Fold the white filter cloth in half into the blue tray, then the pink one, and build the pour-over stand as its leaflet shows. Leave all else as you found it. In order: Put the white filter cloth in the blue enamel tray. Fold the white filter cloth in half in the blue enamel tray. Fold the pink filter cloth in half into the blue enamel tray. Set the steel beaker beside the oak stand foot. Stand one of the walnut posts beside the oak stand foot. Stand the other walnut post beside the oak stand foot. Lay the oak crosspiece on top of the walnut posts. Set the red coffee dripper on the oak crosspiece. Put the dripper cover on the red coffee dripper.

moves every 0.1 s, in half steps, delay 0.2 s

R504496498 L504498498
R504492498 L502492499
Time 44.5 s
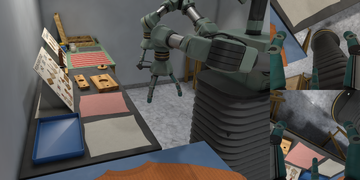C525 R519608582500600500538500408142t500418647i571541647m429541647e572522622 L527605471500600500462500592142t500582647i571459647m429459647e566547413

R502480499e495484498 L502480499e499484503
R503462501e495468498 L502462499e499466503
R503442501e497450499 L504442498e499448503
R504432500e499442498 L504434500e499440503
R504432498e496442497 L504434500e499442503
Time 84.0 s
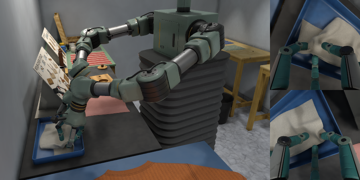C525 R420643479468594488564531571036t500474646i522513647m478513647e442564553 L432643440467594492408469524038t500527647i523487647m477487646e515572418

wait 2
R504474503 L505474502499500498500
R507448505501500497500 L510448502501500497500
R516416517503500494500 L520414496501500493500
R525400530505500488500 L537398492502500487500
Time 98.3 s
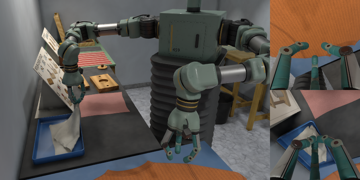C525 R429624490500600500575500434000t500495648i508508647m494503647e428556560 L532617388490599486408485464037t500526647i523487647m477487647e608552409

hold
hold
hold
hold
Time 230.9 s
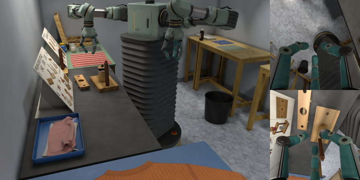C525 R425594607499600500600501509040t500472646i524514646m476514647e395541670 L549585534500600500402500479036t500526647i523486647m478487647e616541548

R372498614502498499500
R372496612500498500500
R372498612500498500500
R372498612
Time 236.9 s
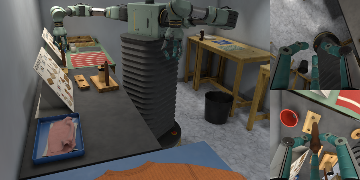C525 R373601654500600500599500512020t500482646i516509646m486508646e395545722 L548584534500600500402500479036t500526647i523486647m478487647e616541548

R651492423499504498500e484494431
R651496423e483498416
R650496424e485496402
R650498424499502498500e487508385
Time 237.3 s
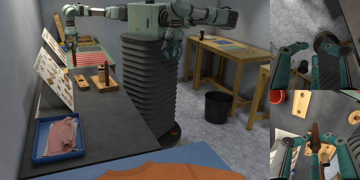C525 R397600642499600500599501510020t500482646i516509646m486508646e393544712 L549585534500600500402500479036t500526647i523486647m478487647e616541548

R650500424499504498500e493508370
R647506427e501520360
R640512431499504498500e508518360
R613524445e511528383
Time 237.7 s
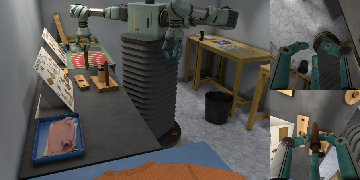C525 R421600629499600500600501509020t500482646i516509646m486508646e391545692 L549585534500600500402500479036t500526647i523486647m478487647e616541548

R582532462
R546526480
hold
R504502500
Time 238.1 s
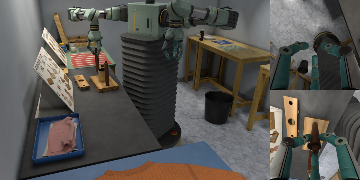C525 R437604621500600500600500508020t500482646i516509646m486508646e393549675 L549585534500600500402500479036t500526647i523486647m478487647e616541548

hold
hold
hold
Ri486491492
hold
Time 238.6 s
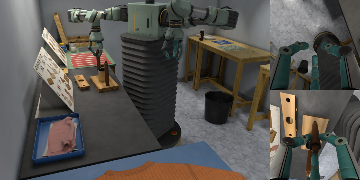C525 R438605620500600500600500508020t500482646i516509646m486508646e393550675 L549585534500600500402500479036t500526647i523486647m478487647e616541548

R497498504
hold
hold
hold
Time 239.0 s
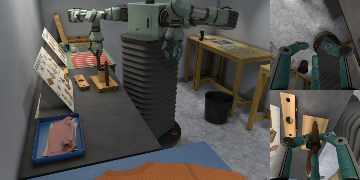C525 R438605620500600500600500508020t500482646i517509646m486508646e393550675 L549585534500600500402500479036t500526647i523486647m478487647e616541548

R500500504
R500504504
R500508504
R500510504
R500512504502500499500
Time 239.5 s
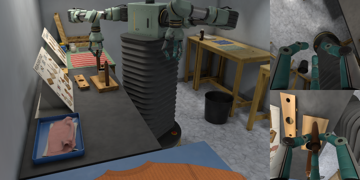C525 R437606620500600500600500508020t500482646i517509646m486508646e393550675 L549585534500600500402500479036t500526647i523486647m478487647e616541548

R500514504
R502514504
R502514504
R502512504
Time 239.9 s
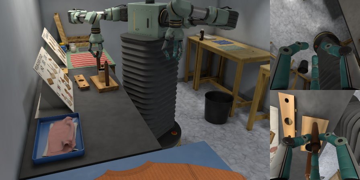C525 R437608621501600500600499508020t500482646i517509646m486508646e393552675 L549585534500600500402500479036t500526647i523486647m478487647e616541548

R500512504
R500512504
R499514503
R499514503
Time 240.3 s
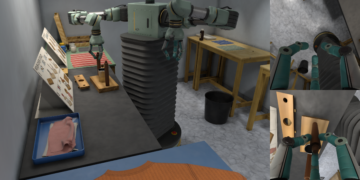C525 R438611621501600500600499508020t500482646i517509646m486508646e393553675 L549585534500600500402500479036t500526647i523486647m478487647e616541548

R499512503
hold
hold
Rm513491492
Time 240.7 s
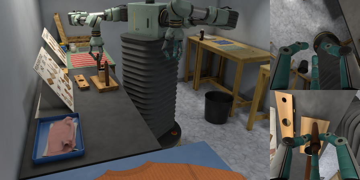C525 R438612621501600500600499508019t500482646i517509646m486508646e393555675 L549585534500600500402500479036t500526647i523486647m478487647e616541548

R499504503
hold
R499498503
hold
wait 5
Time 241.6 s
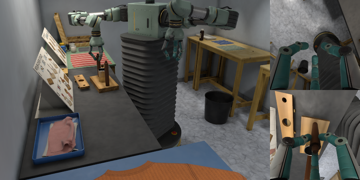C525 R437612621501600500600499508020t500482646i517509646m485508646e393554675 L549585534500600500402500479036t500526647i523486647m478487647e616541548

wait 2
Rt500507497i491495496m508495496
Rt500501500i498499500m501499500
Rt500499500i501500500m499500500
Rt500498500i502501500m498501500
Rt500497499i503501499m497502499
Rt500494500i505503500m493504500
Rt500493500i506504500m493504500
Ri504503501
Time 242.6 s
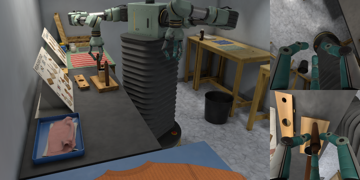C525 R437612621501600500600499508029t500478646i520511646m481510646e393555675 L549585534500600500402500479036t500526647i523486647m478487647e616541548

Rm497502500
hold
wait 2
R499482503t500492501i506504500m494504501
R502462504t500484501i513508500m487508501
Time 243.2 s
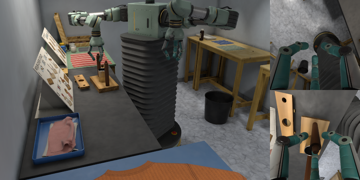C525 R437612621501600500600499508040t500473646i524514647m476514646e393555675 L549585534500600500402500479036t500526647i523486647m478487647e616541548

R502436504t500477500i520511500m481512500
R498420501t500475500i523513500m477513500
R476424488500490500500m483510499
R448440473500480500500i510506499
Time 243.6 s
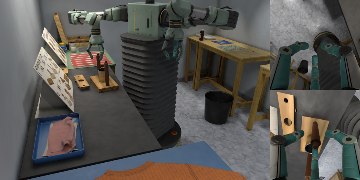C525 R438606621501600500600499508076t500453647i539522647m461523647e393550675 L549585534500600500402500479036t500526647i523486647m478487647e616541548

R422474459500470500500t500497499
R410502453498466501500
R411534454498466501500t500499500
R419556457498468501500
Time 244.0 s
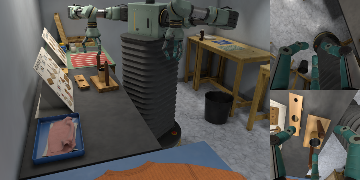C525 R429598616501600500598499519105t500440646i553530647m448530646e393543676 L549585534500600500402500479036t500526647i523486647m478487647e616541548

R435578466498474501500
R450592474499480503500
R465604485499486503500
R477608490
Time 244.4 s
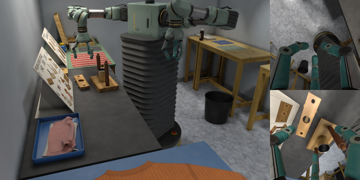C525 R417607609501600500594499535106t500439647i553530647m448530646e393548675 L549585534500600500402500479036t500526647i523486647m478487647e616541548

R486604494498494501500
R492594497
R496576500
R499558503
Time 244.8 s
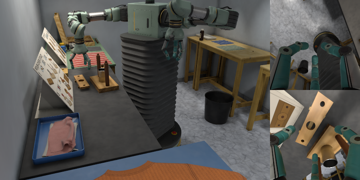C525 R413625606500600500591500540106t500439647i553530647m448530646e394558674 L549585534500600500402500479036t500526647i523486647m478487647e616541548

R499536503
hold
R501504502500500500500
hold
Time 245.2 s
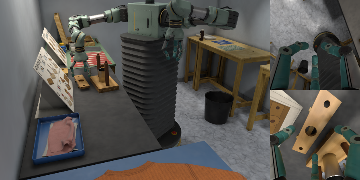C525 R412634606500600500591500541106t500439647i553530647m448530646e394563674 L549585534500600500402500479036t500526647i523486647m478487647e616541548

hold
hold
R503516501
R502536499
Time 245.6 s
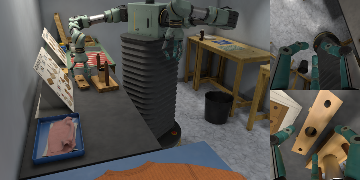C525 R412635606500600500591500541106t500439647i553530647m448530646e394563673 L549585534500600500402500479036t500526647i523486647m478487647e616541548

R504556498
R502558499
R501542502
hold
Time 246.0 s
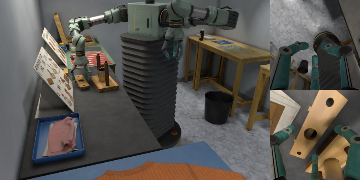C525 R413642606500600500591500541106t500439647i553530647m448530646e396567672 L549585534500600500402500479036t500526647i523486647m478487647e616541548

hold
hold
hold
Rt500506500i495498500m505497500
hold
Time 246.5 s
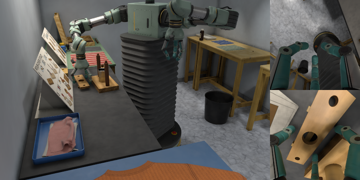C525 R413645606500600500591500541106t500439647i553530647m448530646e396569672 L549585534500600500402500479036t500526647i523486647m478487647e616541548

Ri495497500m505497500
Ri496497500m505497500
Ri496497500m505497500
Rt500502500i495497500m505497500
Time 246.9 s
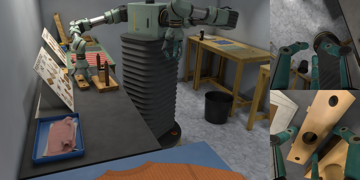C525 R413645606500600500591500541094t500445647i548528646m453527646e396569672 L549585534500600500402500479036t500526647i523486647m478487647e616541548

Rt500503500i495497500m505497500
Rt500503500i495498500m505497500
Rt500504500i496498500m504497500
Rt500505500i496497500m504497500
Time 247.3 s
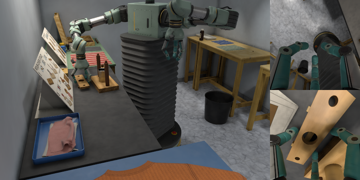C525 R413645606500600500591500541083t500447647i542524646m459524646e396569672 L549585534500600500402500479036t500526647i523486647m478487647e616541548

Rt500499500i496497500m504498500
Rt500499500i496497500m500500501
Rt500504500i497498500m503498500
Rt500511499i492495498m509494498
Rt500516498i487492497m516490496
Rt500516498i486490496m515490496
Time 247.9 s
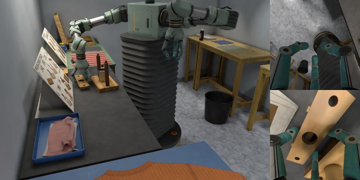C525 R413645606500600500591500541076t500449647i537522647m463522647e396569672 L549585534500600500402500479036t500526647i523486647m478487647e616541548

Rt500519497i488489496m512488496
Ri492488497m507488497
Rt500517497i496488498m503488498
Ri498488498m502487498
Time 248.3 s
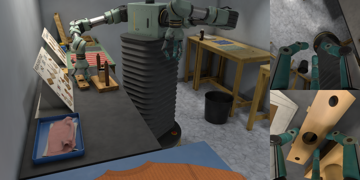C525 R413645606500600500591500541062t500450647i527521645m474521645e396569672 L549585534500600500402500479036t500526647i523486647m478487647e616541548

hold
Ri498487498m501487498
R501492502
R501464502i500487499m500487499
R501428502
R501386502
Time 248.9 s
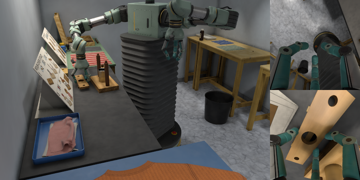C525 R413644606500600500591500541063t500448646i528519645m473519645e396569672 L549585534500600500402500479036t500526647i523486647m478487647e616541548

R505356502i501487498m499487498
R512338501
R522330500
R538332500
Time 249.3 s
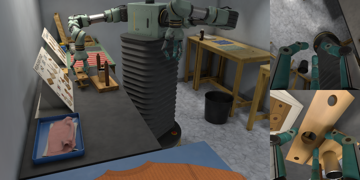C525 R413624605500600500591500541063t500448646i528518645m473518645e394557673 L549585534500600500402500479036t500526647i523486647m478487647e616541548

R557340497
R588368495
R618402492
R639448490
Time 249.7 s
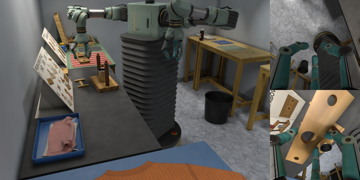C525 R421598605500600499591500541063t500447646i528518645m473518645e395541670 L549585534500600500402500479036t500526647i523486647m478487647e616541548

R647484491
R622516492
R588534497
R547530500
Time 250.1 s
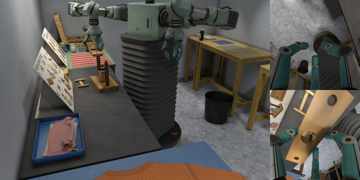C525 R444593603499600500591501541063t500447646i528518645m473518645e400539657 L549585534500600500402500479036t500526647i523486647m478487647e616541548

hold
hold
hold
R501498502
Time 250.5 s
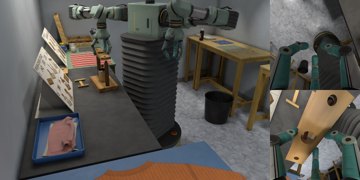C525 R450597602500600500591500541063t500447646i528518645m473518645e401542653 L549585534500600500402500479036t500526647i523486647m478487647e616541548

hold
hold
hold
R503500501499500498500
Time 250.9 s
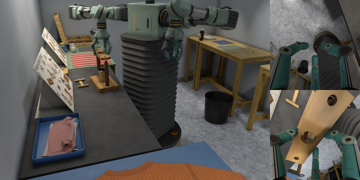C525 R450597602500600500591500541063t500447646i528518645m473518645e401542653 L549585534500600500402500479036t500526647i523486647m478487647e616541548

R504504500501498497500
R508506498
R508508498
R506510499
R504512500499500498500
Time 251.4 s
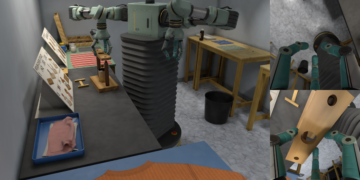C525 R451598602501600501591499542063t500447646i528518645m473518645e402543652 L549585534500600500402500479036t500526647i523486647m478487647e616541548

R504512503
R502512504
R500512504
R500516504
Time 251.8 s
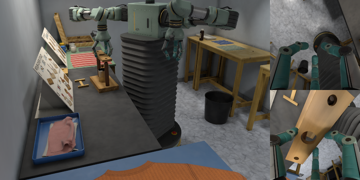C525 R451600601502600500591498542063t500447646i528518645m473518645e402545652 L549585534500600500402500479036t500526647i523486647m478487647e616541548

R499498503500500500500
R499496503
hold
hold
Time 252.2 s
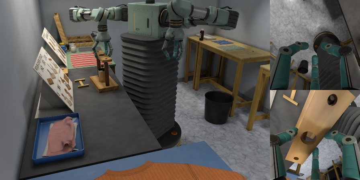C525 R451600601501600500591499542063t500447646i528517645m473517645e402545652 L549585534500600500402500479036t500526647i523486647m478487647e616541548

hold
hold
R501470506502500499500
R500450504
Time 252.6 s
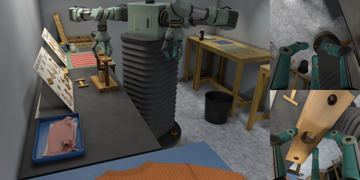C525 R451600601502600500591499542063t500447646i528517645m473517645e402545652 L549585534500600500402500479036t500526647i523486647m478487647e616541548

R500458504
R502490504
R501512506
R500512504
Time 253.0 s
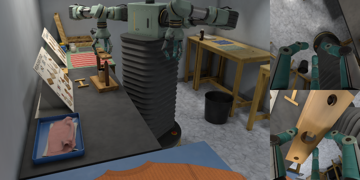C525 R451595601502600501591498542063t500447646i528517645m473517645e402541652 L549585534500600500402500479036t500526647i523486647m478487647e616541548

hold
hold
hold
hold
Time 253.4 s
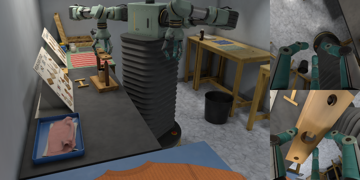C525 R452597602502600501591498542063t500447646i528517645m473517645e402543652 L549585534500600500402500479036t500526647i523486647m478487647e616541548

R502500499
R503504496498502501500
R504508495
R503510496
R504510498
R502510499
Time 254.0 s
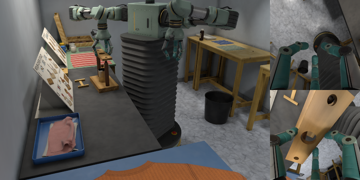C525 R452598601502600500591498541063t500447646i528517645m473517645e402544651 L549585534500600500402500479036t500526647i523486647m478487647e616541548

R500512500
R501512502
R499512503
R500514504
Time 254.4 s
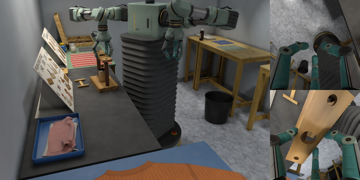C525 R452600600502600500591499541063t500447646i528517645m473517645e403545650 L549585534500600500402500479036t500526647i523486647m478487647e616541548

R499498503500500500500
hold
Ri501489499m498489499
hold
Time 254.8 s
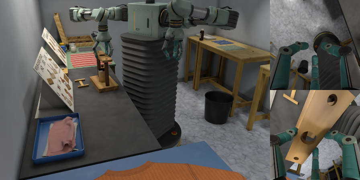C525 R452600600501600500591499541063t500447646i528517645m473517645e403545650 L549585534500600500402500479036t500526647i523486647m478487647e616541548

hold
hold
hold
R500500504
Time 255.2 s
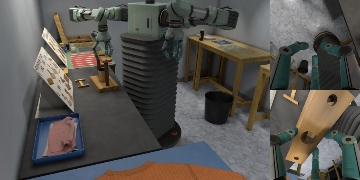C525 R452600600501600500591499541063t500447646i528517645m473517645e403545650 L549585534500600500402500479036t500526647i523486647m478487647e616541548

R500502504
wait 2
R499504503
R500502504
R500500504
hold
R501498502
R501496502
R501498502
R498496501
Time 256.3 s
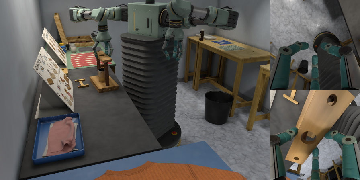C525 R452600600501600500591499541063t500447646i528517645m473517645e403545650 L549585534500600500402500479036t500526647i523486647m478487647e616541548

hold
R497498504
R499500503
R500502504
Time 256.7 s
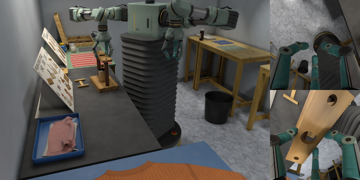C525 R452600600501600500591499541063t500447646i528517645m473517645e403545650 L549585534500600500402500479036t500526647i523486647m478487647e616541548

R500506504
hold
R499504503
R499502503
R498500505
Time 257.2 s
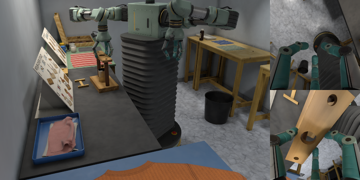C525 R452600600501600500591499541063t500447646i528517645m473517645e403545651 L549585534500600500402500479036t500526647i523486647m478487647e616541548

R497500508
R499498507
R502498508
hold
R505498504
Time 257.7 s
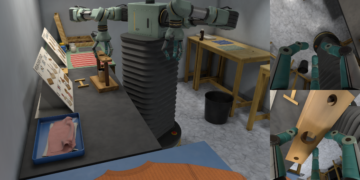C525 R452600600501600500591499541063t500447646i528517645m473517645e402545651 L549585534500600500402500479036t500526647i523486647m478487647e616541548

R505496502
hold
R501500502
R499502503
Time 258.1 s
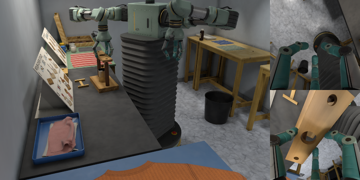C525 R453600600501600500591499541063t500447646i528517645m473517645e403545650 L549585534500600500402500479036t500526647i523486647m478487647e616541548

R499504503
R500504504
R500504504
hold
R501500502
hold
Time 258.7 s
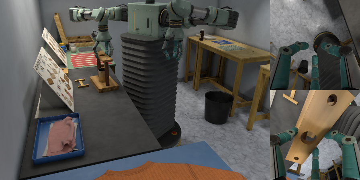C525 R453600600501600500591499541063t500447646i528517645m473517645e403545650 L549585534500600500402500479036t500526647i523486647m478487647e616541548

hold
R500498500
R500498500
hold
R498496501
